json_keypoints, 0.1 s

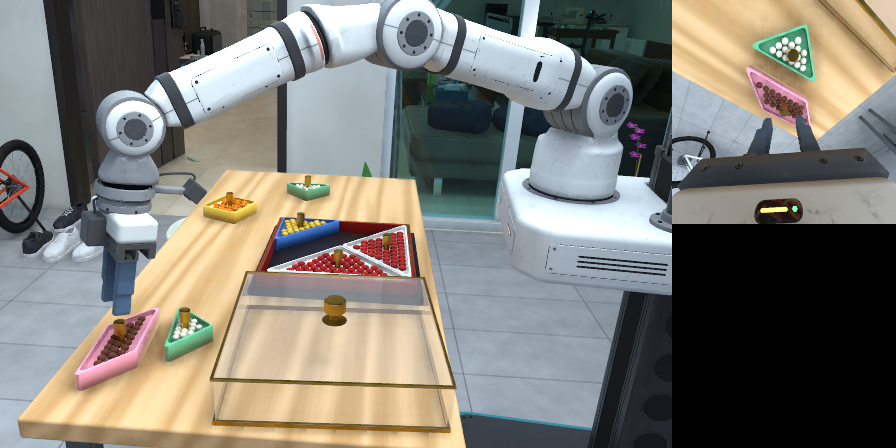R 690 463 83, 12 12 -98, -72 69 0, 33. Camera 313 1089 460, 14 -92 -36, -99 -17 3
{"arm": {"points": [675.1, 447.8, 200.9, 708.7, 444.3, 82.7, 670.4, 481.1, 82.7]}}

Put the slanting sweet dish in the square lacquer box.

{"arm": {"points": [675.8, 448.6, 199.3, 709.4, 445.2, 81.2, 671.2, 482.0, 81.1]}}
